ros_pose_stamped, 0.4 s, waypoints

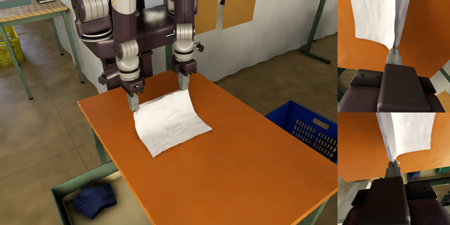R 281 -173 920, 0 0 -100, 100 -1 0, 2. L 279 46 922, 0 0 -100, -100 0 0, 2. Base. Camera 992 -461 1481, -67 41 -62, 54 84 -3
right_pose: {position: {x: 0.2814, y: -0.1733, z: 0.9197}, orientation: {x: 0.711, y: 0.703, z: 0.002, w: 0.002}}
right_gripper: {position: 0.0015}
left_pose: {position: {x: 0.2789, y: 0.0456, z: 0.9215}, orientation: {x: 0.708, y: -0.706, z: -0.002, w: 0.000}}
left_gripper: {position: 0.0017}
base: {forward: 0.0000, left: 0.0000, turn_left: 0.000}

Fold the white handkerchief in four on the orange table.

right_pose: {position: {x: 0.3316, y: -0.1731, z: 0.8929}, orientation: {x: 0.708, y: 0.702, z: -0.060, w: -0.052}}
right_gripper: {position: 0.0029}
left_pose: {position: {x: 0.3290, y: 0.0440, z: 0.8951}, orientation: {x: 0.707, y: -0.702, z: -0.081, w: 0.023}}
left_gripper: {position: 0.0034}
base: {forward: 0.0002, left: 0.0001, turn_left: 0.000}
